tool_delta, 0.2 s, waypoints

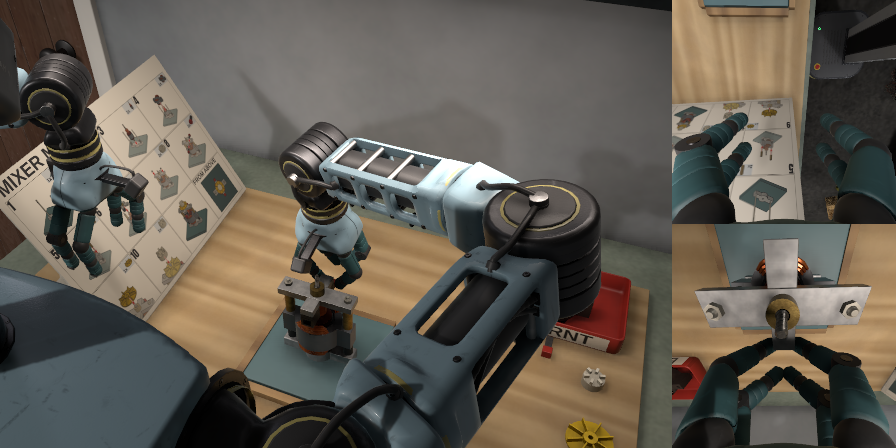R -10 642 677, 9 98 19, -92 0 40, 11, tips 18 -13 131, 19 14 131, -19 6 131, -19 -7 130. L -314 565 654, 1 100 0, -39 1 -92, 74, tips 18 45 131, 19 -45 131, -19 -45 131, -19 45 131. Base. Camera 780, -1 64 77, 100 1 0

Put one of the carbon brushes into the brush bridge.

R495500473499499500517t500490500i500508500m500514500r500488500 L501500500500500500501t500500500i500500500m500500500 B500499500
